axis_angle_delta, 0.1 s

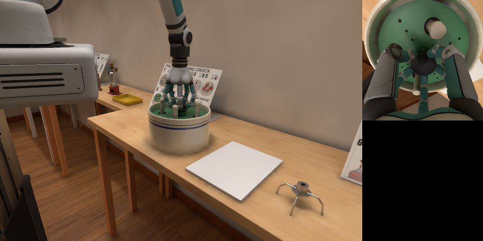R 458 317 1022, 0 0 -100, 28 -96 0, 51, tips 0 -32 146, 30 -14 146, 24 25 146, -16 29 146, -31 -6 146. Base. Camera 170 -446 1269, 34 87 -36, 93 -36 2

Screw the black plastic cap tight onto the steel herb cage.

position: 0.1 0.0 0.0; rotation: 0.12 -0.04 -0.99 2.0; gripper: 3.6; thumb: 0.0 2.1 -1.0; index: -2.6 1.8 -1.5; middle: -2.6 -2.1 -1.6; ring: 1.2 -2.8 -1.5; little: 3.0 0.0 -1.5
base: 0.0 0.0 0.0
